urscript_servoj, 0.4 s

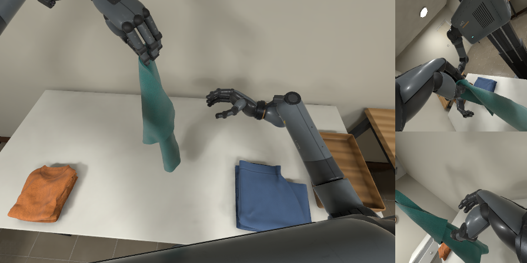R joints 3 27 -1 98 108 -60 10, 532 -134 1186, -20 98 -7, 98 20 1, 60, tips 16 8 123, 27 84 124, 6 85 124, -16 85 121. L joints 74 46 -41 83 135 -101 -79, 514 46 1405, -9 -29 -95, 76 59 -26, 0, tips 16 -43 121, 24 -56 124, 6 -56 124, -13 -51 121. Torso joints 927. Base. Head -9 56. Camera 120 -11 1670, 55 -9 -83, -16 -99 0
servoj([0.0539, 0.4709, -0.0154, 1.7033, 1.8919, -1.0488, 0.1722]) # right
rq_move(97) # right
set_thumb([0.016, 0.008, 0.123]) # right
set_index([0.027, 0.084, 0.124]) # right
set_middle([0.006, 0.085, 0.124]) # right
set_ring([-0.016, 0.085, 0.121]) # right
servoj([1.2887, 0.8045, -0.7168, 1.4457, 2.3532, -1.7619, -1.3773]) # left
rq_move(255) # left
set_thumb([0.016, -0.043, 0.121]) # left
set_index([0.024, -0.056, 0.124]) # left
set_middle([0.006, -0.056, 0.124]) # left
set_ring([-0.013, -0.051, 0.121]) # left
set_torso([0.927])
set_base([0.000, 0.000, 0.0000])
set_head([-0.1566, 0.9788])

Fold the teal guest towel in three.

servoj([0.1371, 0.4788, -0.0320, 1.6203, 1.9155, -1.1300, 0.1592]) # right
rq_move(96) # right
set_index([0.027, 0.085, 0.124]) # right
servoj([1.2995, 0.7910, -0.7214, 1.4635, 2.3448, -1.7996, -1.4028]) # left
set_thumb([0.021, -0.069, 0.107]) # left
set_index([0.023, -0.039, 0.116]) # left
set_middle([0.006, -0.047, 0.120]) # left
set_base([0.000, 0.000, 0.0001])
set_head([-0.1562, 0.9769])
